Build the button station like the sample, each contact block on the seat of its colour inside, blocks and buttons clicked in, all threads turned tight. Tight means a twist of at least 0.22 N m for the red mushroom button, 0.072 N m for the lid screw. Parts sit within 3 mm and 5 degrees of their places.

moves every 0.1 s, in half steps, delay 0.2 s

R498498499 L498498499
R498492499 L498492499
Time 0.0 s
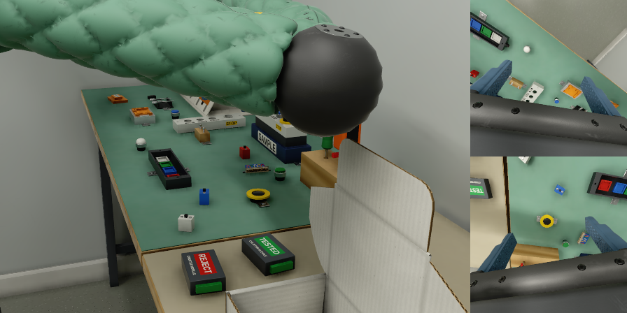C520 R495568523500600500435500576110e521529401 L415552617500600500435500576110e299481665

R498478499e503486508 L498478499e511484501
R498460499e503470508 L498460499e511468501
R497446496e503458508 L499446497e511456501
R497452496e503464508 L497452496e511462501
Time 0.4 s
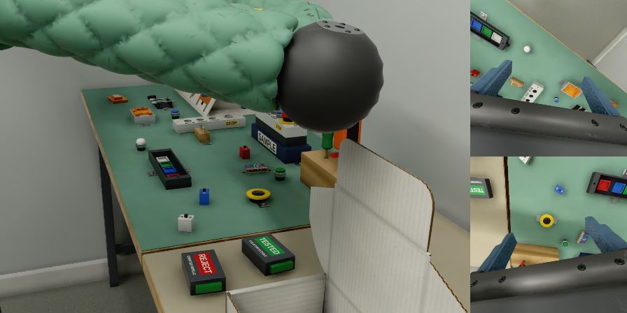C520 R495564523500600500435500576110e522525401 L415548618500600500435500576110e299478665

R498460499e502468510 L496460498e510468503
R498458499e502464510 L498458499e510464503
R498458499e501462507 L498458499e511460501
R498464499e501466507 L498464499e513462502
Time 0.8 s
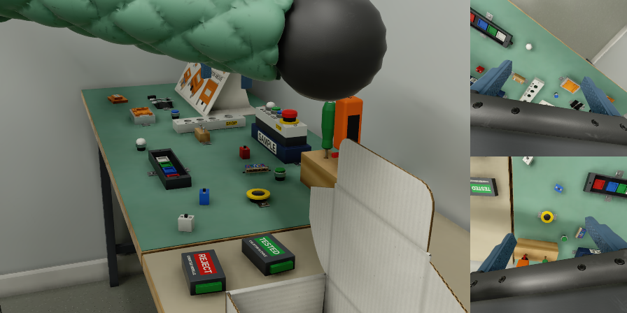C520 R495555523500600500435500576110e522517401 L415539617500600500435500576110e299470665

R498478499e501478507 L498480499e513474502
hold
hold
hold
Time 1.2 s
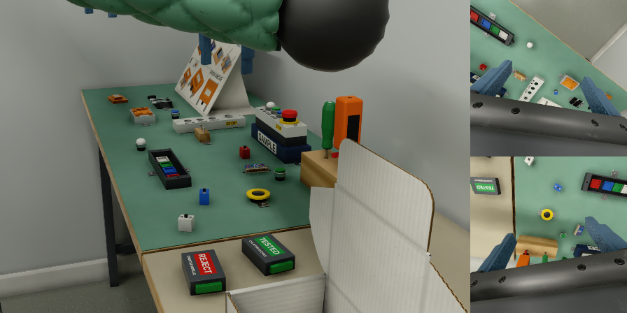C520 R495550523500600500435500576110e522511401 L415535617500600500435500576110e299464665

hold
hold
B502505500
B507514500
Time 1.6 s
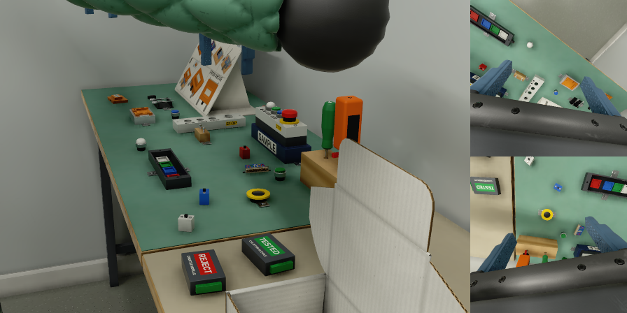C520 R495550523500600500435500576110e522511401 L415535617500600500435500576110e299464665

B513526499
B518537499
R495498511 B522546500
B525552500
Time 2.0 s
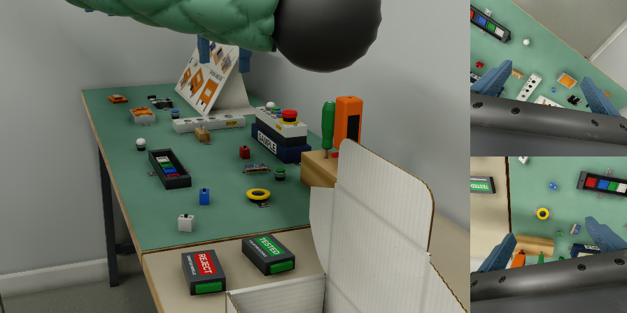C520 R493550532500600500435499576110e519512412 L413535626500600500435500576110e296464675

B526554500
B526554500
L499492488 B524550500
B520542499
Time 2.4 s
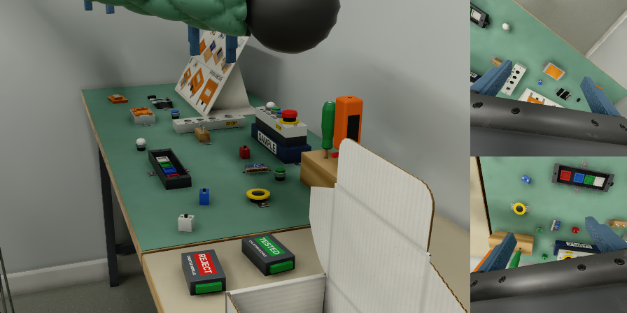C520 R486550557500600500435500576110e512511434 L406535652500600500435500576110e290464699

B515532500
B511522500
B505511500
hold
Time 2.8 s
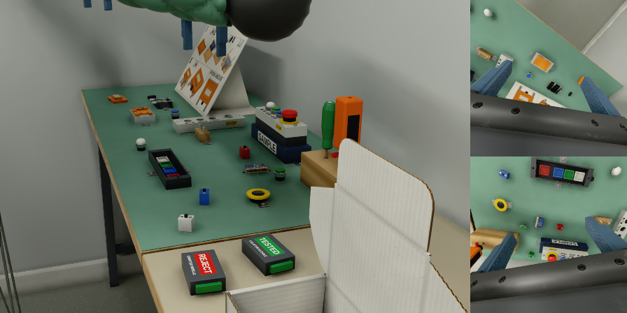C520 R482550572500600500435500576110e508511448 L402535667500600500435500576110e287464714

hold
hold
hold
hold
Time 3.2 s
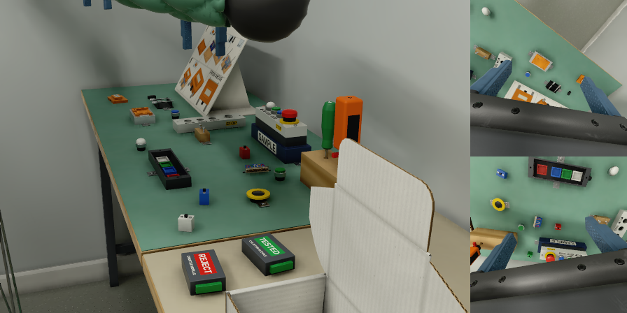C520 R482550571500600500435500576110e508511449 L402534666500600500435500576110e286464715

hold
hold
hold
hold
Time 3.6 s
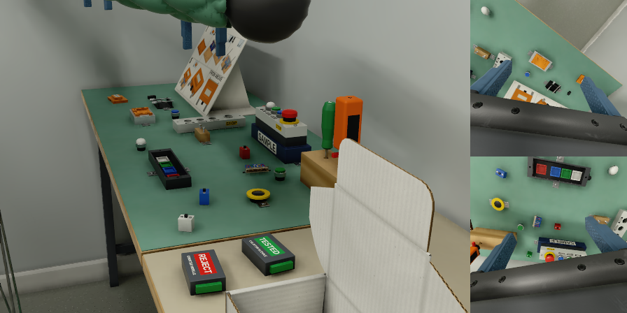C520 R482550573500600500435500576110e508511450 L402535667500600500435500576110e286464715

hold
R498510481500506500460 L515512497500502500470
R497524462500512500460 L536530496500504500500
R496538442500518500460 L557548493500508500500
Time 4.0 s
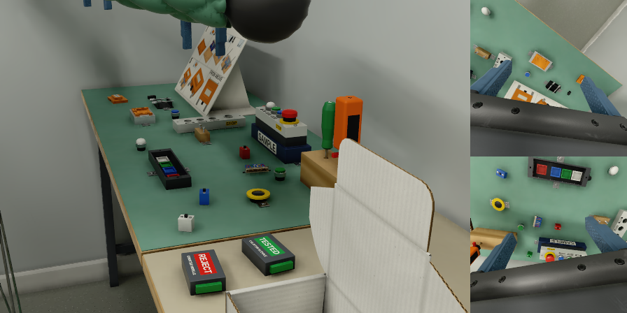C520 R481551571500600500436500577110e507511448 L403536667500600500435500576110e288464715

R495548427500524500460 L574560491500510500500
R493558413500528500468 L584570489500512500500e610522505
R493560409500530500500 L586572490501512498500e613524499
R491558408500530500500 L585570492501510498500
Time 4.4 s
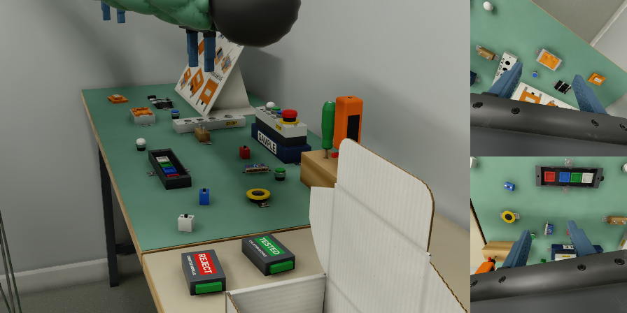C520 R481561557500600500449500586044e501511432 L418548665499600499441500580080e305468716

R490560410500530500500 L587572493501512498500
R491558412500528500500 L584572494501512498500
R491558412500528500500 L584572494501512498500e602540485
R491558412500530500500 L586574495501510498500e602540481
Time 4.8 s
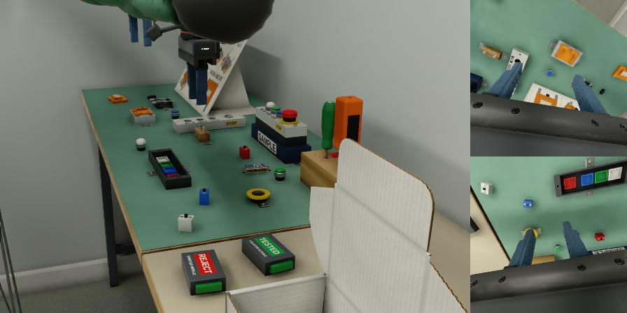C520 R479574538500600500469500595044e491505413 L436564664499600500447500585080e326474715

R491558412500530500500 L587572493501510498500e606544473
R491560412500530500500 L584574494501512498500e600548471
R490562410500530500500 L587574493501512498500
R491556412501528498500 L586566495501512498500
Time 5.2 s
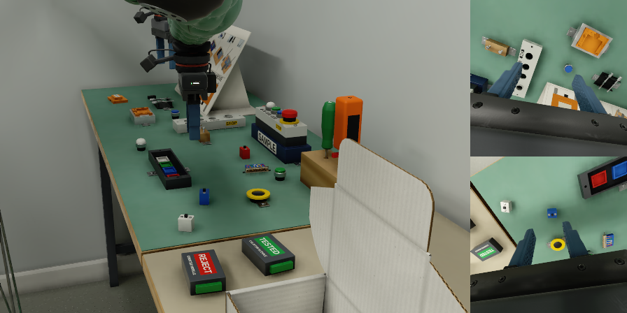C520 R478588519500600500490500600044e480497398 L455580662499600500455500589080e346483710

R489560411500528500500 L584572494501512498500
R492554419500526500500 L577568495501510498500
R493550431500524500500 L567562496501510498500e578552457
R494542454498518499500 L547550497501508498500e559538465
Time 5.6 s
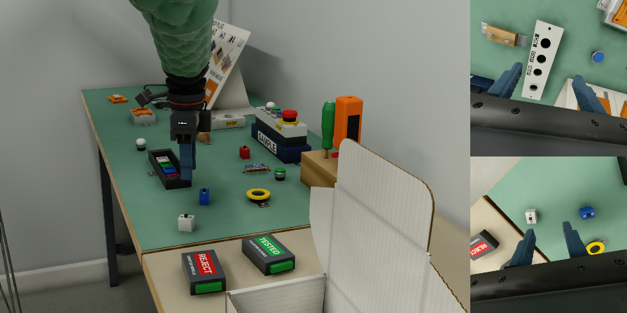C520 R477600501500600500510500599044e472487389 L473595660499600500462500592080e363493703

R496534473498514499500 L527538500e541532474
R494518490 L508522502e521524486
Le514512491
R497496501 L496496500
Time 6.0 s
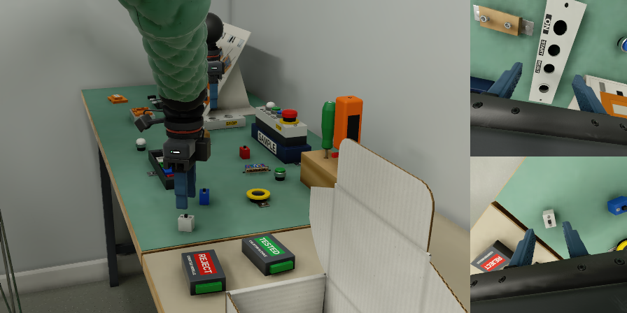C520 R476608495500600500520500598044e471485388 L481604660500600501465499594080e370498699

L496494498500502500500
hold
hold
hold
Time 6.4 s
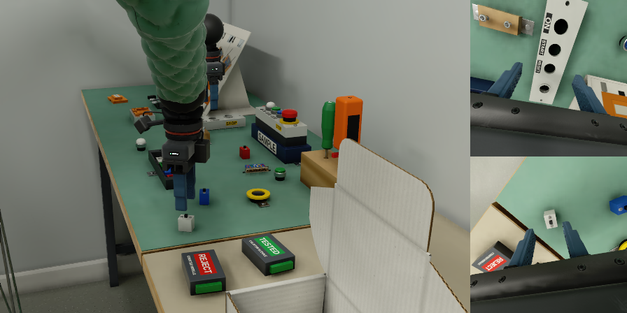C520 R476608494500600500520500598044e470485388 L480604660500600501466499594080e370498699

hold
hold
hold
R496496500 L495496502
R493494501 L494494504
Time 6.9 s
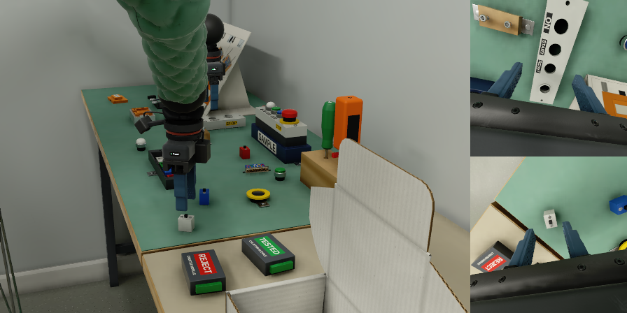C520 R476608495500600500520500598044e471485388 L480604660500600501466499594080e370498699

L495494502
hold
hold
hold
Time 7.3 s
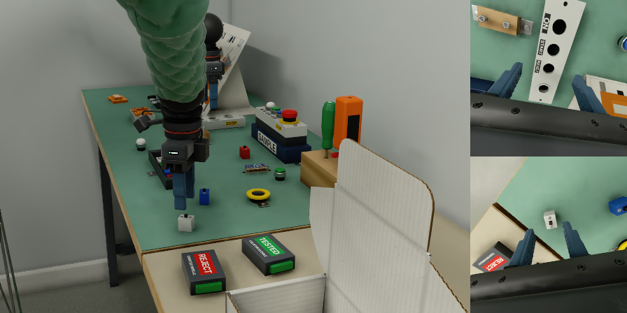C520 R476607495500600500520500598044e470485388 L480603660500600501466499594080e369498699

R498510504500502500500
R497524505
R498536504
R499540502500502500500
R496534503
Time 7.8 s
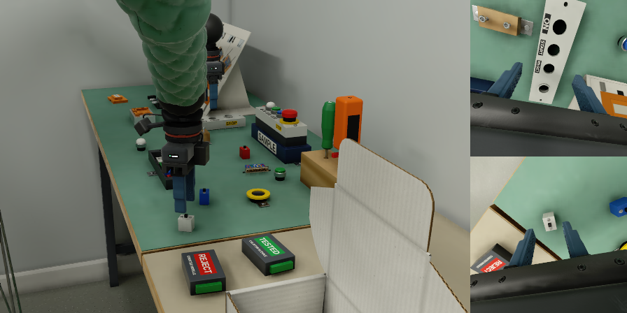C520 R476612495500600500521500598044e472488390 L480603660500600501466499594080e369498699

R497524501 L496496500
R497512501
hold
hold
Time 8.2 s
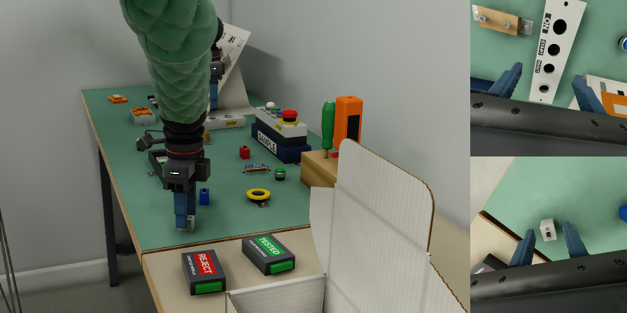C520 R476618496500600500522500598044e474492391 L480603660500600501466499594080e369498699

hold
R498498499501500498460
R498498499501500498460
R496496498500500500460
R496496500500500500467
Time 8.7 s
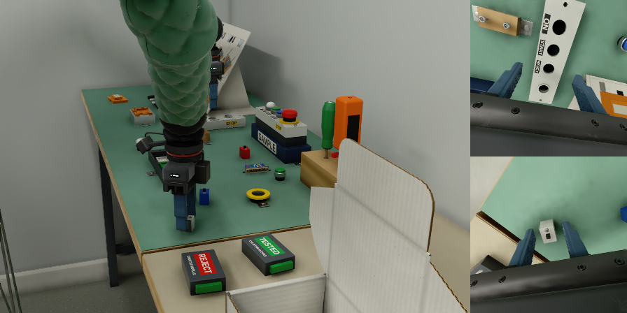C520 R476618496500600500522500598043e474492391 L480603660500600501466499594080e369498699

hold
hold
R497484501
R495464504
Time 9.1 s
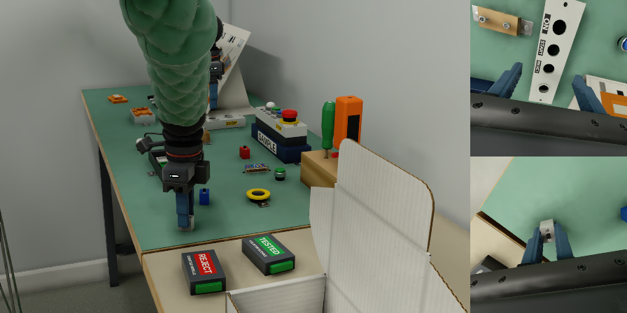C520 R476618496500600500522500598019e474492391 L480603660500600501466499594080e369498699

R494448517500504500500
R490444537500508500500
R482454565500518500500
R475474593500528500500
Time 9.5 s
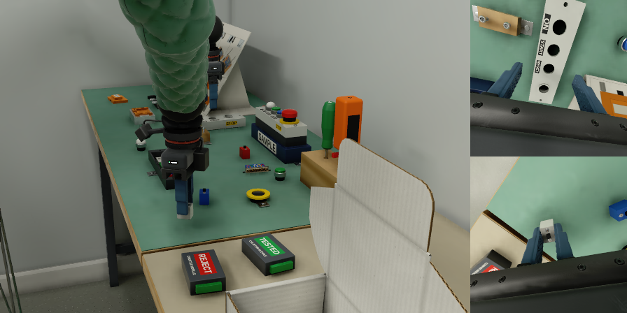C520 R475610499500600501524500597019e473490391 L480603660500600501466499594080e369498699

R472490607500534500500
R468496614500536500500e562598590
R469498612500538500500e557596595
R467496616500538500500e554596604
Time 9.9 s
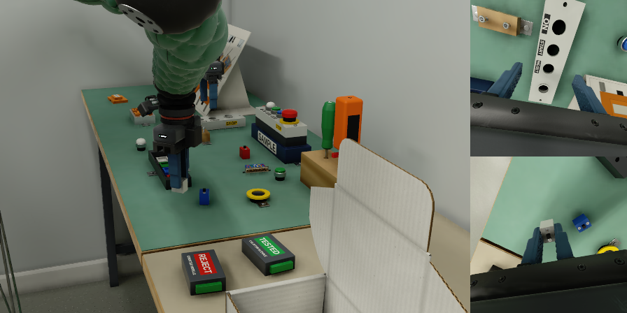C520 R470607520500600500546500589019e483506403 L480603660500600501466499594080e369498699

R467496613500538500500
R468496614501536498500
R468498614501538498500
R468498614501538498500
